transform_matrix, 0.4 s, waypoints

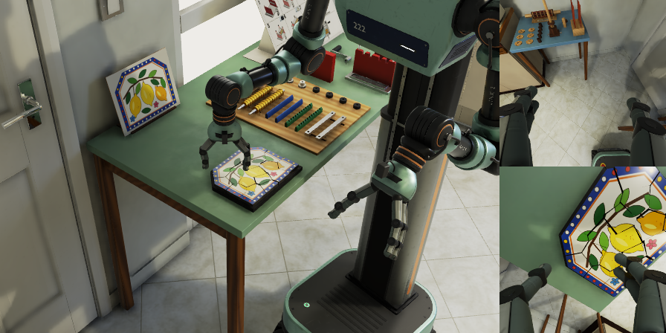R 353 -296 76, -1 1 -100, -76 65 1, 93, tips 0 -56 146, 12 54 147, -12 55 148. L 470 250 298, 71 1 -70, -6 -100 -7, 126, tips 0 75 145, 12 -74 147, -12 -74 147. Base. Camera 1209 711 1130, -53 -57 -63, -74 68 2
right matrix: -0.649 -0.761 -0.013 0.353 -0.761 0.649 0.007 -0.296 0.003 0.015 -1.000 0.076; gripper: 0.093; thumb: 0.000 -0.056 0.146; index: 0.012 0.054 0.147; middle: -0.012 0.055 0.148
left matrix: 0.699 -0.064 0.713 0.470 -0.098 -0.995 0.007 0.250 0.709 -0.075 -0.702 0.298; gripper: 0.126; thumb: 0.000 0.075 0.145; index: 0.012 -0.074 0.147; middle: -0.012 -0.074 0.147
base: 0.000 0.000 0.000

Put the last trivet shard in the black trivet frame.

right matrix: -0.435 -0.899 -0.048 0.271 -0.896 0.437 -0.071 -0.323 0.085 0.012 -0.996 0.149; gripper: 0.126; thumb: 0.000 -0.076 0.146; index: 0.012 0.074 0.147; middle: -0.012 0.074 0.146
left matrix: 0.699 -0.064 0.712 0.470 -0.098 -0.995 0.008 0.249 0.708 -0.076 -0.702 0.299
